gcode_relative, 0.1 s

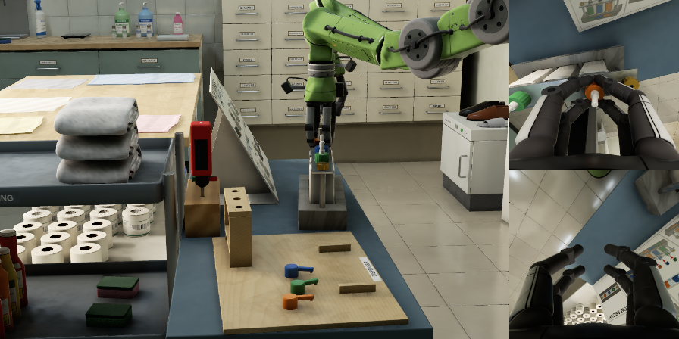R 433 -437 169, 0 0 -100, 63 78 0, 30, tips 19 -23 146, 18 23 147, -18 23 147, -18 -23 147. L 445 -196 144, 0 0 -100, -16 -99 0, 0, tips 20 7 145, 18 -9 145, -18 -3 145, -18 5 145. Base. Camera 433 1471 519, 9 -96 -26, -100 -9 -1

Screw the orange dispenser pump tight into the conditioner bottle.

T1 G91 G1 X0.0 Y0.0 Z0.0 A0.0 B0.0 C0.0 S30.0
T2 G91 G1 X0.0 Y0.0 Z0.0 A-0.2 B0.2 C-12.3 S0.0
